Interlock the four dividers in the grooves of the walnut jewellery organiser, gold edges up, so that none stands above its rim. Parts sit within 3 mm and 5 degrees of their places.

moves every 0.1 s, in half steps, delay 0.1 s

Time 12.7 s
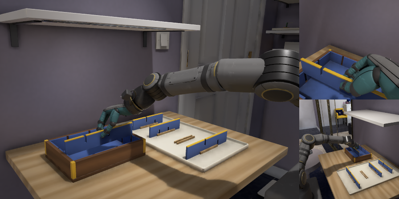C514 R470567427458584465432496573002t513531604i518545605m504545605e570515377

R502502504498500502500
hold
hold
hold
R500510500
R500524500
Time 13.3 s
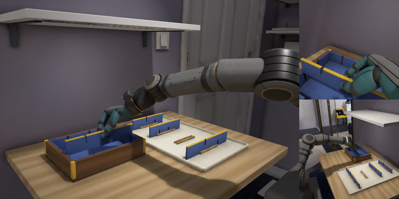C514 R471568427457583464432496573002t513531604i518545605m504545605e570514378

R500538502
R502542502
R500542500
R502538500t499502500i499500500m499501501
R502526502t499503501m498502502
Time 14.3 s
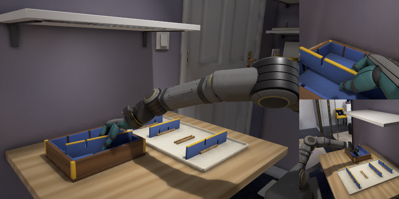C514 R471578427457583464432496573003t512531606i516547606m502547607e568518378

R500498502t499500500m500500499
R500490502t500499500i499501499m499501500
R500466502t500499500i499502499m499502500
R498440500t500499500i499503500m499503501
R492418490t500498500i499503500m499504501
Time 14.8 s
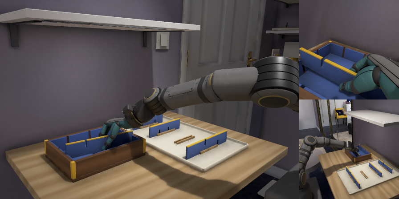C514 R471577427457583464432496573006t512529606i517547605m502548606e568518378

R481416477t500494499i500506500m500506500
R464438462t501491499i500510500m501509499
R451468448i501509500
R445492441t501496499i501504500m501504499
R445498439m501501500
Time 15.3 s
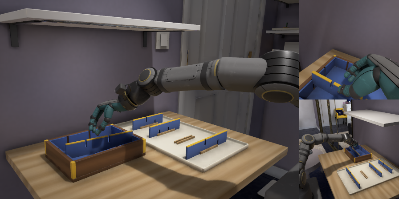C514 R465562421457583464432496573022t512522605i516557605m502557606e569516377

R453498448
R464498460
R479500477
hold
hold
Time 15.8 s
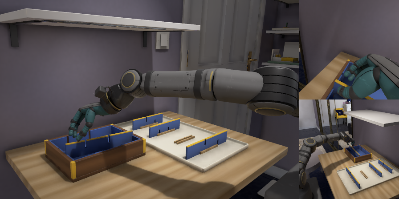C514 R456563411457583464432496573024t513521604i517557605m503558605e567523377

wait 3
R502498502
R502498504
hold
hold
Rt500503500i501492500m500491500
hold
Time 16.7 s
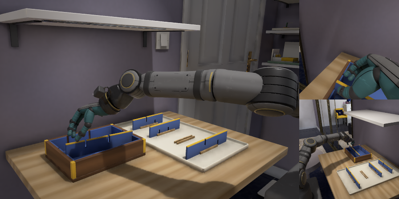C514 R455563411457583464432496573024t513521604i517557605m503558605e567523377

Ri501492500m500490500
Ri500493499m500494499
Ri500495500
hold
hold
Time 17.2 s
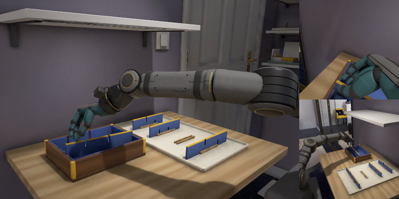C514 R455563411457583464432496573010t513524604i518547605m503546605e567523377

hold
hold
R500506502
R500514502
R500522500
R502522500
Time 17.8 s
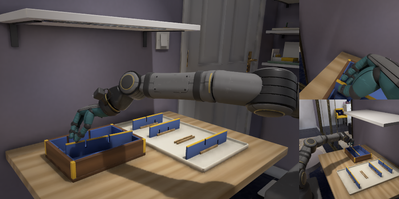C514 R455564411457583464432496573009t513524604i518545606m503546605e566523377

R502522500
R502518502
R502512502
hold
R500496502
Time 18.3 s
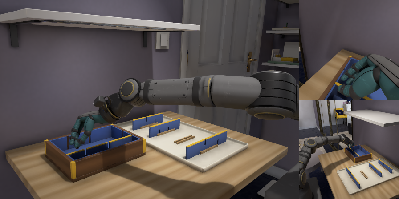C514 R456568411457583464432496573009t513524604i518545606m503546605e566524377

R500488500
R500476502
R502468502
R502474502
R502486502
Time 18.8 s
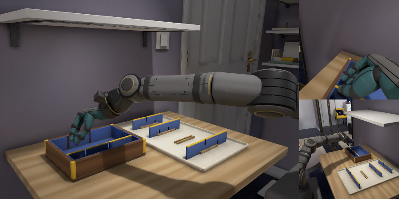C514 R455565411457583464432496573009t513524604i518545606m503546605e566524377

hold
hold
R505498518t500502500i500507500m500507500
R508500540500500498500t500497500i500512500m500512500
R518500579
R525500609502500496500
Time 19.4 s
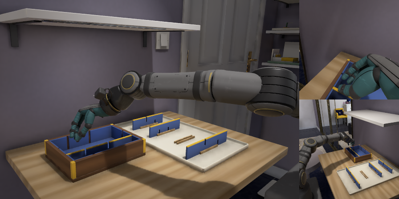C514 R456564413457583464432496573013t513525604i518550605m503551605e566523378

R536498632502500496500
R543498640502500496500
R549498642502500496500
R553500640502500496500
R559498639502500496500
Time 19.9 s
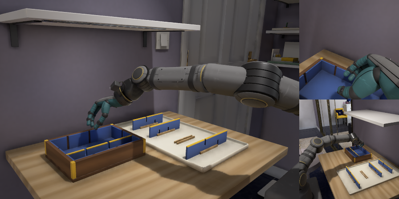C514 R463564439459584465432497573024t513521604i518557606m503558605e565521392

R565498637502502496500
R568498633502502496500
R574500629502500496500
R578500626502500496500
R584500622502500496500
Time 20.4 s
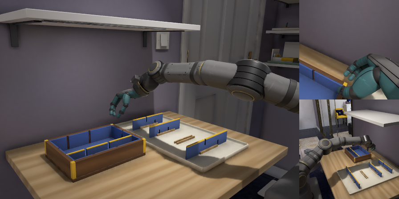C514 R477564469462586467432499574024t513521604i518557606m503558605e567522409

R588504618502500496500
R590510614502500496500
R589520606502500496500
R585528594502500496500
R565530567
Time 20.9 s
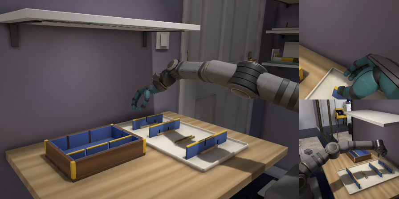C514 R496566494465588468432500573024t513521604i518557606m503558605e573524425

R542522542
R521512519
R508504508
hold
hold
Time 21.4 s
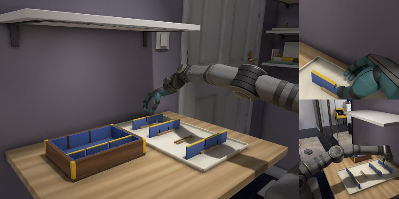C514 R505570503466588468432500573024t513521604i518557606m503558605e577527432

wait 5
R500518500
R498538500
R498550500
R500546500
R502528502
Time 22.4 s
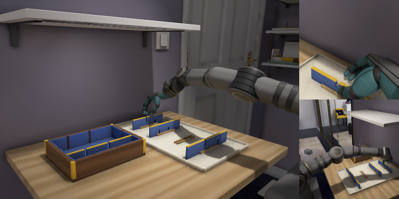C514 R505574503466589468432500573024t513521604i518557606m503558605e576529432

hold
hold
hold
Rt501507500i499494500m500493500
Rt501510500i500492500m500491501
Ri500492500m500491501
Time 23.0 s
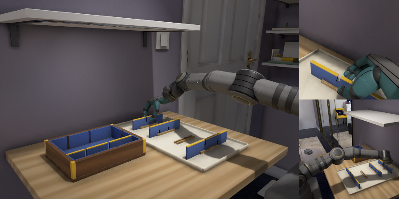C514 R505579504466589468432500573022t513522604i518556606m503557605e576530432

R500500500t500506500i500492500m500492500
hold
hold
Rt500502500i500497499m501498499
Rt499504499i500497498m501497498
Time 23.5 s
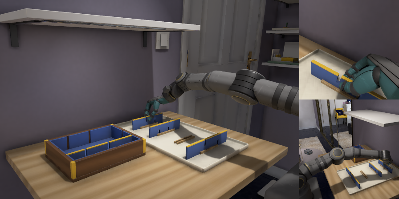C514 R504579504466589468432500573004t514530605i518547606m503546606e576531432

Rt499506499i500499499
Rt499507498m501497498
Rt499508498i499499499m500497499
Rt499509498i499497499
hold
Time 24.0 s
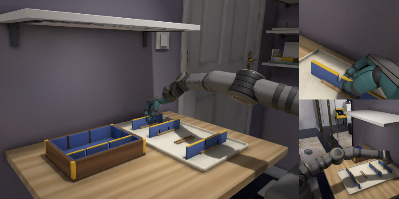C514 R504579504466589468432500573003t513531605i518547605m504546605e576531432

R502496500
R502484500
R502466500
R500442500
R502426500
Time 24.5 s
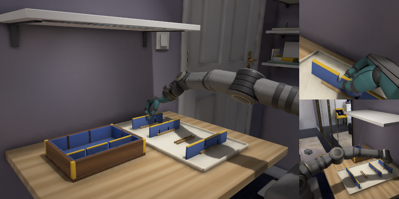C514 R505577503466589468432500573002t513532605i517547606m504547606e576530432

R506418496
R512420489
R517434481
R521452479
R517474483
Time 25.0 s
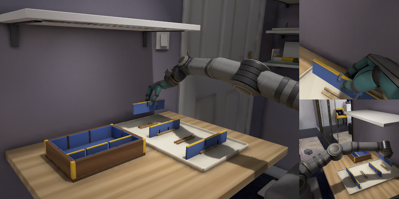C514 R506562502466589468432500573002t513532605i517547606m504547606e577522429

hold
R502496498
R500498500500500498500
hold
hold
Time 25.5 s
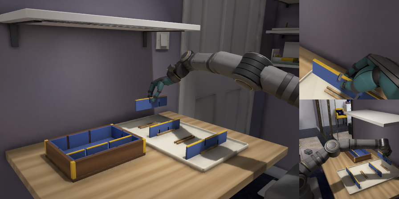C514 R508558500466589468432500573002t513532605i517547606m504547606e576518426

hold
B500506500
B499517499
B499532499
B498544500
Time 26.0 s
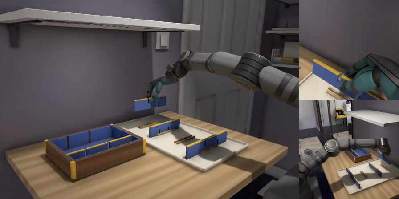C514 R506558498466589468432501574002t513532605i517547606m504547606e574519424

B498554500
B497562500
B497568500
B497571500
B497570500
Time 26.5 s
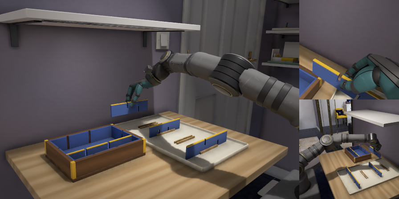C514 R487558479467589468432501573002t513532605i517547606m504547606e555519405

B497567499
B497561499
B497553500
B498542500
B499530500
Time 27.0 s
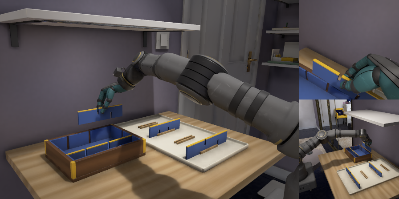C514 R463558455467589469432501574002t513532605i517547606m504547606e533519383

B499516500
hold
hold
hold
hold
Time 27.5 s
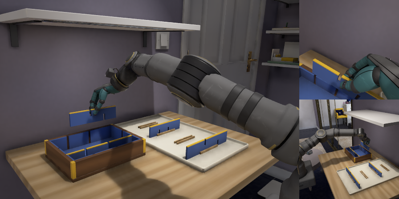C514 R459558452466589469432501574002t513532605i517547606m504547606e527519377

hold
hold
R500502494500508500500
R499504486500520500500
R495506470502542500500
R494508458502558500500
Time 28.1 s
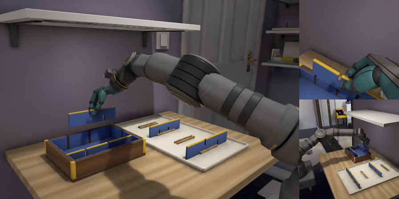C514 R459558451465589470435501576002t513532605i517547606m504547606e526517375

R492506448502572500500
R493504446502578498500
R493500444504580498500
R491498444504580498500
R491496442504580498500e478560407
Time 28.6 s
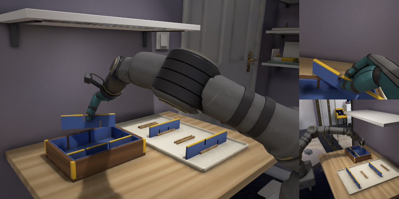C514 R457560441456589491480500598002t513532605i517547606m504547606e519515349

R491498444504582498500e485556433
R491502444504582498500e488548459
R491506446504582496500e491542484
R492514450502578496500e490536510
R494518456502572496500e492526532
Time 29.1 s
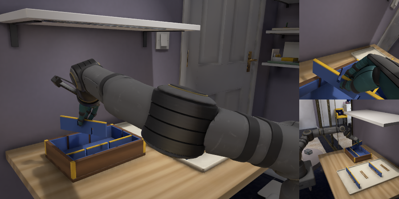C514 R455560429460590519539498592002t513532605i517547606m504547606e515526335

R498520468502554498500e494516532
R501514480502536498500e497508528
R502508490
hold
hold
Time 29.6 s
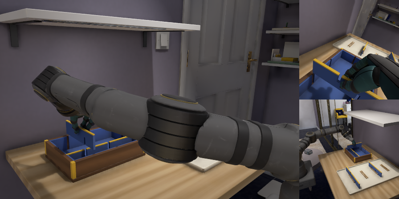C514 R455563423472590533570496571002t513532605i517547606m504547606e514530340

hold
R502502506
R500504508498498500500
R500506508e500492508
R500506506e500492506
R500506502498500498500e504490506
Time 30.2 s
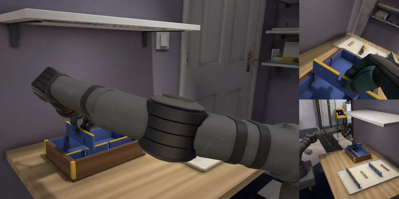C514 R455564424472590532570496571002t513532605i517547606m504547606e514530341

R500508502e500494510
R500506502e500494510
R500506504e500498506
R500504504500500502500e504496498
R502506502502500504500e502492492
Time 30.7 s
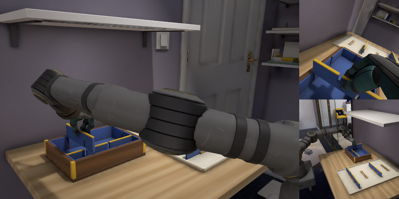C514 R454566424473591532570496571002t513532605i517547606m504547606e514528343

R504506500504500504500e503490486
R504506498506500504500
R504504498504500504500
hold
hold
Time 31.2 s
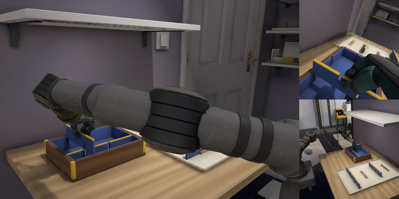C514 R454567424470589534570496571002t512532605i517547606m504547606e515527340

hold
R500502502502500498500
R498504502
R498512502502500498500
R500516502e500502502
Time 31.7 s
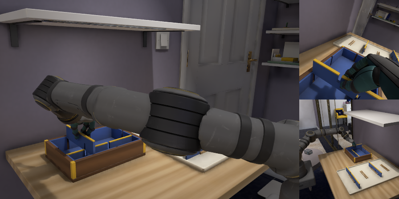C514 R455568424471589535570495571002t512532605i517547606m504547606e515527340

R502524502
R502528502
R502532502e500504500
R502532500e500502500
R500530502e500502504
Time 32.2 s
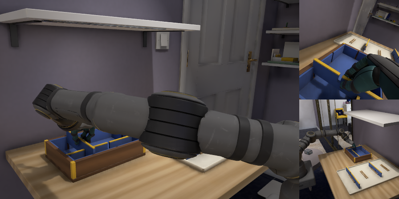C514 R455573424471589535570494571002t512532605i517547606m504547606e514529340

R502524502e500502502
Re500502502
hold
hold
hold
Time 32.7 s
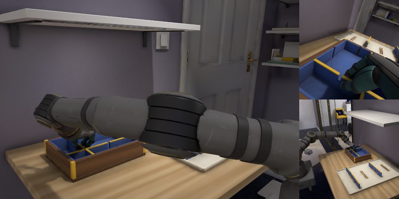C514 R455578424471589535570494571002t512532605i517547606m504547606e514529340

Rt499500500i500499500m500499500
hold
R500498500t500499500i500501500m500501500
R500494500i500501500
R500472500t500499500i500502500m500502500
R504448504t500498500i500503500m500503500
R515428511500506500500t500494500i500506500m500506500
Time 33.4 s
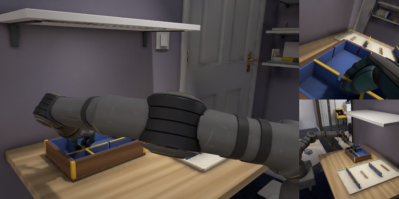C514 R454577424471589535570494571005t512531605i517549606m504548606e514528340

R531428523500514500500t500490499i500510499m500510499
R562448543502530502500i500507499m500507499
R593472562502544504500t500495499e505482524
R622490574502556504500
R636498576502562504500
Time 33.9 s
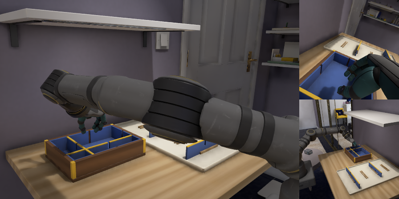C514 R463564430476588540580495560024t512521605i517558605m504557605e516523343

R641500569502566502500
R643500561502566502500
R645500551502566502500
R644500543504566502500
R644500535504566502500e508498542
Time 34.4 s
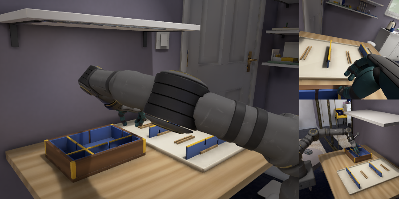C514 R494564444495587548599497517024t512521604i517558605m504557605e516523351

R644498529504566502500e510496546
R641500519504564502500e510494548
R641500511504566500500
R636506503504566500500
R634514498504564500500
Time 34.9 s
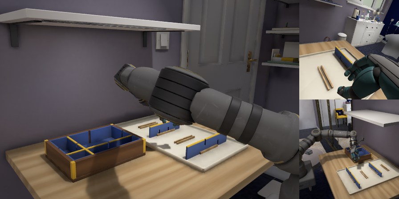C514 R526564450518586548595498468024t512521604i517558605m504557605e518522360

R624526492504562500500
R611534487504556500500
R582532488502542500500
R552524492502526500500
R524514495500512500500
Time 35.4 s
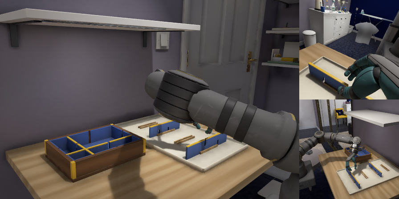C514 R552569448537584539572500430024t512521604i517558605m504557605e520525369

R510506498
hold
hold
hold
R502516500
R504534500
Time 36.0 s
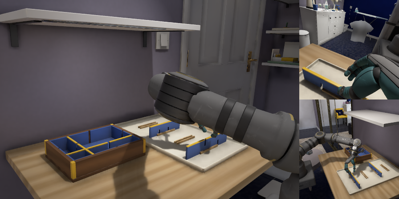C514 R555571447539584537568500426024t512521604i517558605m504557605e521525370

R506546500
R504542500
R502528500
hold
hold
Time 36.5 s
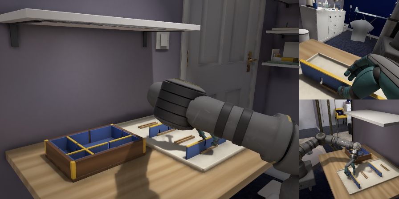C514 R556579447539584536568500426024t512521604i517558605m504557605e520529370

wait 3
Rt501511500i501492500m500491501
hold
Ri501492500m500491500
Ri500492500m500494499
hold
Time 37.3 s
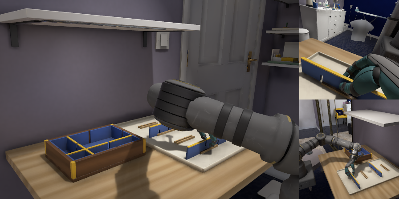C514 R556579447539584537568500427007t513530605i518551605m504549606e520529370

Ri499496500
Ri499496499m500497499
Rt500503499i499495499m500496499
Rt500505499i499494499m500496499
Rt500507498m500496499
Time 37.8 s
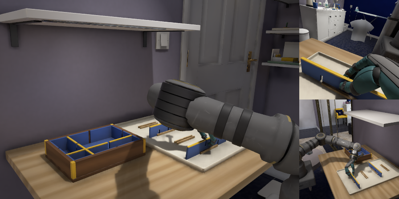C514 R556579447539584537568500427003t513530605i517546605m504546605e520529370

Rt500508498i500495498
Rt500510497i501498499m500498499
hold
hold
hold
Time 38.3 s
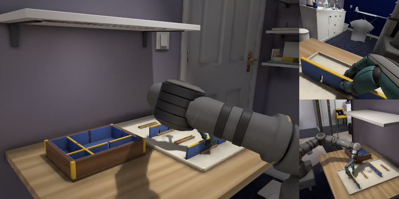C514 R556579447539584537568500427002t513531605i518546606m503545606e520529370

hold
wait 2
R500486500
R500468500
R500442500
R502432500e508466498
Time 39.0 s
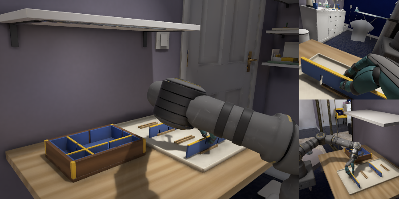C514 R555576447539584536568500427002t513531605i518546606m503546606e520528370

R502444500
hold
hold
hold
hold
R490486508500492498500
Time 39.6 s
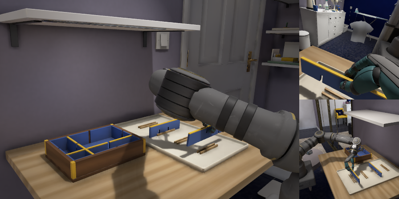C514 R556568447539584537568500427002t513531605i518546606m503546606e521523369

R475472517500480498500
R445458533498460498500
R422454544498444500500
R400466549498430500500
R390480549500424498500
